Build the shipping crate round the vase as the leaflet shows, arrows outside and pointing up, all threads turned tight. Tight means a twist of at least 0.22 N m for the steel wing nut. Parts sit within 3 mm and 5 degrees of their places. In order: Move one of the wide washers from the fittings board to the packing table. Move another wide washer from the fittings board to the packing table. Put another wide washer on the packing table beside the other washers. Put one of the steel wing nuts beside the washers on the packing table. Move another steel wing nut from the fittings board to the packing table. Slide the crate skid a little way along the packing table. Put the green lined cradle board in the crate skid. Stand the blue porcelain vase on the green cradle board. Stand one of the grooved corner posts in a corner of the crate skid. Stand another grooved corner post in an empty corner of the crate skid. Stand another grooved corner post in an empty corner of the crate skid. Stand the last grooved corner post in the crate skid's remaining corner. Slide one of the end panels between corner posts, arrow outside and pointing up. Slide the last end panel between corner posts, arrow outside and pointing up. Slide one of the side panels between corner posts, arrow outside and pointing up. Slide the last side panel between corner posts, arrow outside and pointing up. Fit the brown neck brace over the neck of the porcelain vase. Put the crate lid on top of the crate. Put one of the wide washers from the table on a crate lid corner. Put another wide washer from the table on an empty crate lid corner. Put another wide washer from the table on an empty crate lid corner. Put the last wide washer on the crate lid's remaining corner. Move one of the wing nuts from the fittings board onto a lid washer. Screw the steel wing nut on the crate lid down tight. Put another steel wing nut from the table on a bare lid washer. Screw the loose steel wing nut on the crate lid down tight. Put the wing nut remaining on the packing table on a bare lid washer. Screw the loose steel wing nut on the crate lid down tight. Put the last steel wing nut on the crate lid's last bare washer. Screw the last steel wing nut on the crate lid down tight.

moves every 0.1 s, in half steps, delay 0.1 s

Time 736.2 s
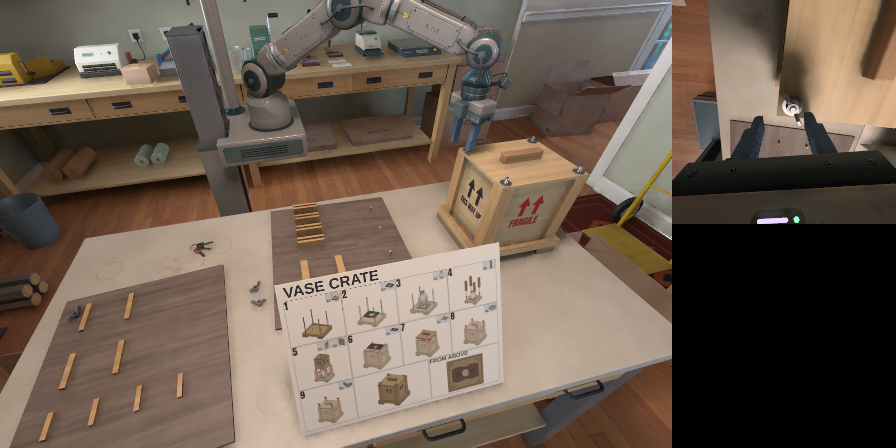C540 R587605450500600500540500409040e510529491

R517508497501500502460
hold
hold
hold
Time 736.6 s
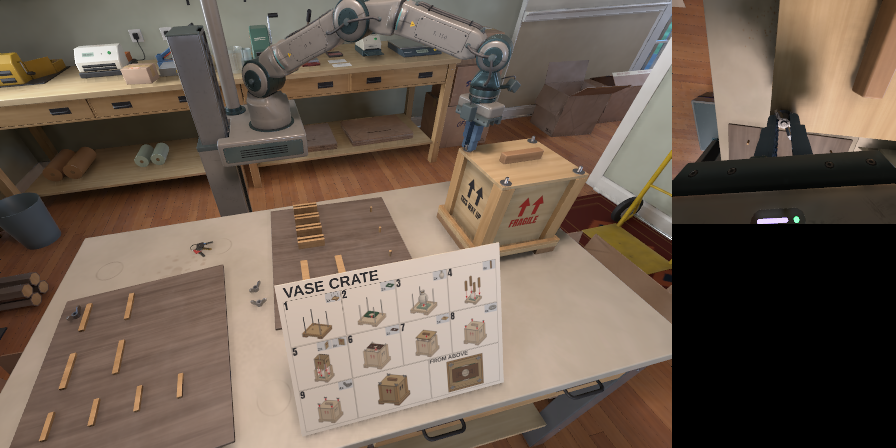C540 R589606450500600500541501409014e512532490

hold
R500502500499544498500
R500502500499586498500
R500502500499606498500
R500502500499606498500
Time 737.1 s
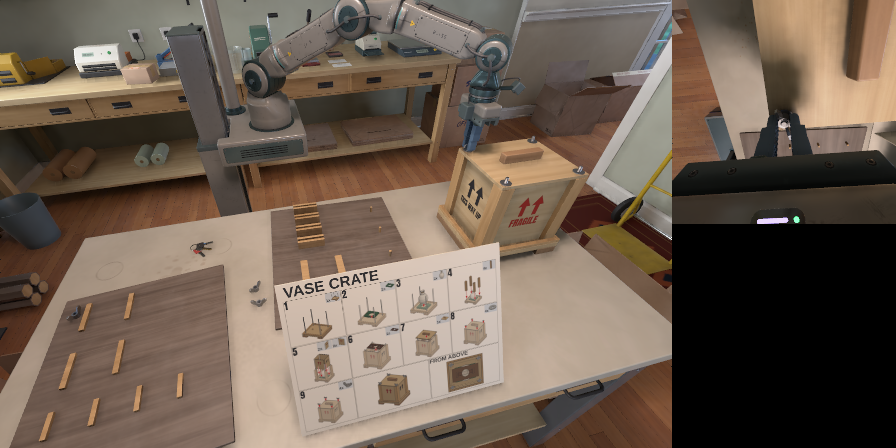C540 R589606450500600500502500400014e513532492

R500500500499608498500
R500500500499608498500
R500500500499608498500
R500500500499608498500
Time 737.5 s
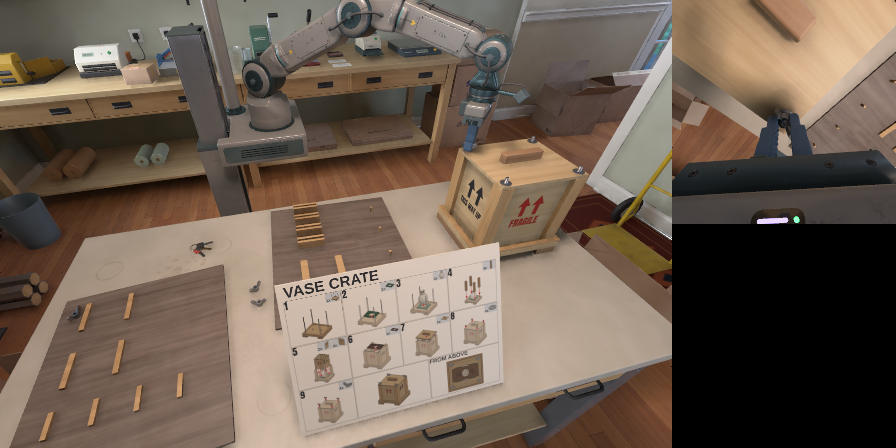C540 R589606450500600500439500421014e514532495

R500500500500608500500
R500500500500600500500
R500500500500564500500
R500500500500526500500
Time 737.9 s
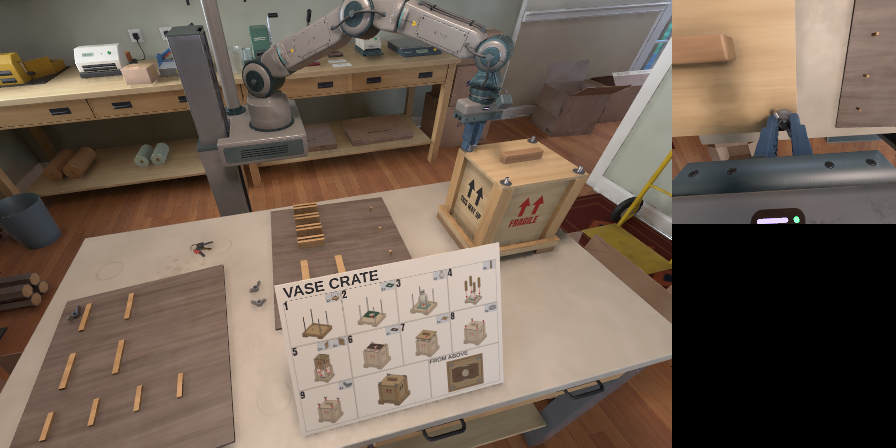C540 R589606450500600500400500490014e516533498

hold
hold
R500500500500504500520
hold
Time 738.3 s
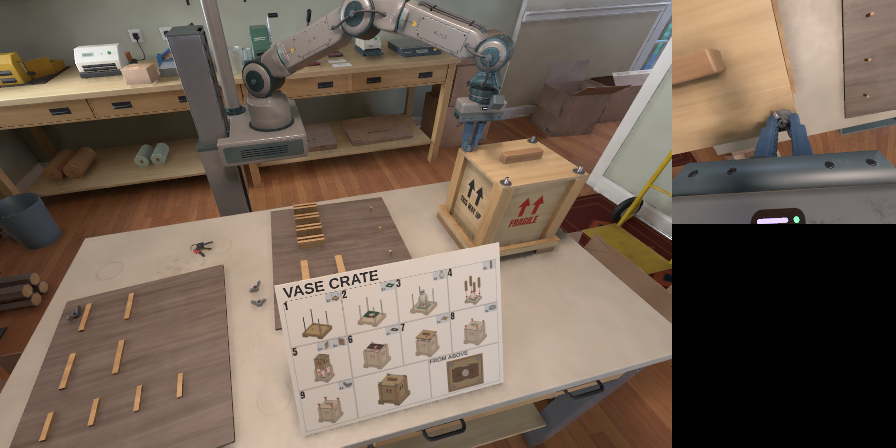C540 R589606450500600500400500495014e516533498

hold
hold
R500498500
R500488500
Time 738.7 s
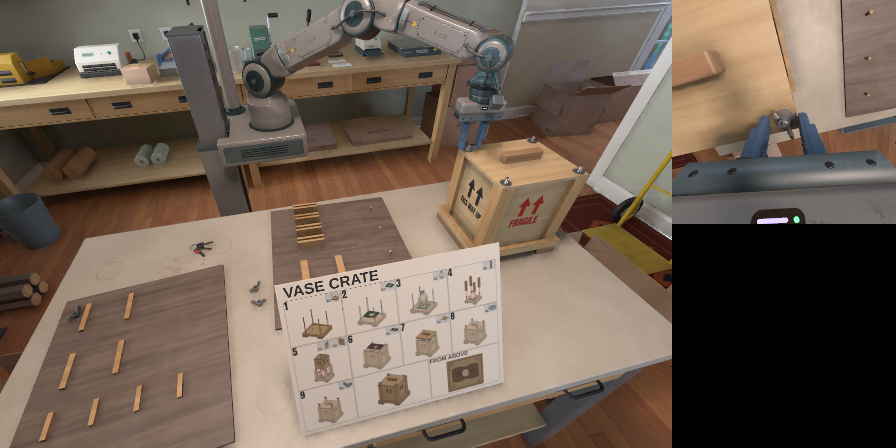C540 R589606450500600500400500496034e516533498

R496474500
R486458504
R471452506500498500500
R452466502500492500500
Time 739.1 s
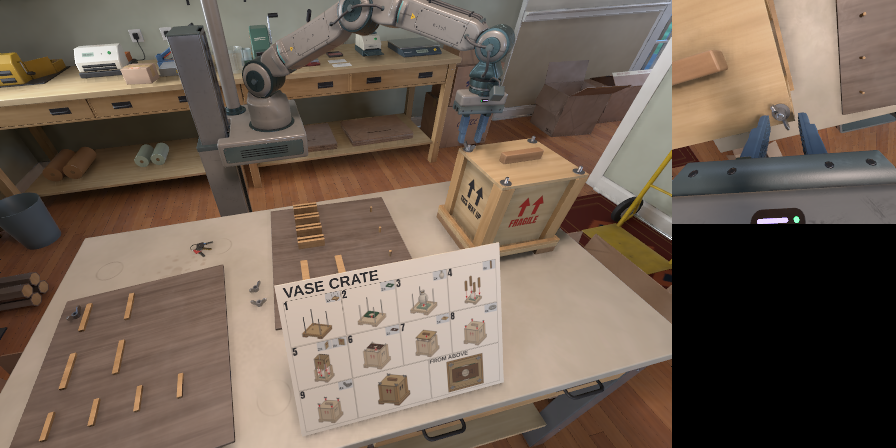C540 R586598451500600500400500496034e513527499

R434490496500486500500
R421512483500482500500
R415524473500478500500
R411534459501472502500
